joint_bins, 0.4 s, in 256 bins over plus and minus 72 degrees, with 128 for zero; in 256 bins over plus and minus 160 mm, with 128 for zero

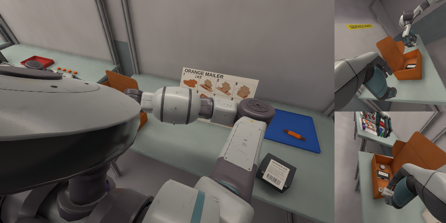R joints 110 16 -89 123 50 -75 61, 508 221 133, -1 -1 -100, 66 75 -1, 21, tips 21 35 153, 30 75 155, 6 78 154. L joints 66 92 -50 81 158 -72 -95, 583 622 165, 17 -38 -91, -39 82 -41, 44, tips 21 -25 153, 30 -90 154, 6 -90 154. Torso joints 409. Base. Camera 66 -197 772, 64 29 -71, 38 -92 -3

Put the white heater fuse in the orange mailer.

125 115 127 113 120 120 142 14 128 128 128 128 128 128 128 128 128 128 128 128 129 128 129 128 95 128 128 128 128 128 128 128 128 128 128 128 128 128
